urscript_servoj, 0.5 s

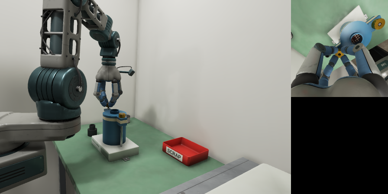R joints 37 -62 -1 119 0 62 -146, 465 25 187, -1 0 -100, -99 16 0, 18, tips 0 -19 156, 19 0 157, 0 18 157, -18 0 156. Torso joints 580. Base. Camera -60 -621 375, 75 63 -19, 65 -76 5
servoj([0.6506, -1.0815, -0.0104, 2.0820, 0.0009, 1.0756, -2.5470])
rq_move(227)
set_thumb([0.000, -0.019, 0.156])
set_index([0.019, 0.000, 0.157])
set_middle([0.000, 0.018, 0.157])
set_ring([-0.018, 0.000, 0.156])
set_torso([0.580])
set_base([0.000, 0.000, 0.0000])

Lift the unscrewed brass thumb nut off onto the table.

servoj([0.5221, -1.0618, -0.0794, 2.1213, -0.0007, 1.0983, -1.8757])
rq_move(251)
set_thumb([0.000, -0.009, 0.152])
set_index([0.003, -0.001, 0.148])
set_middle([0.001, 0.002, 0.148])
set_ring([-0.004, -0.001, 0.149])
set_base([0.000, 0.000, 0.0004])
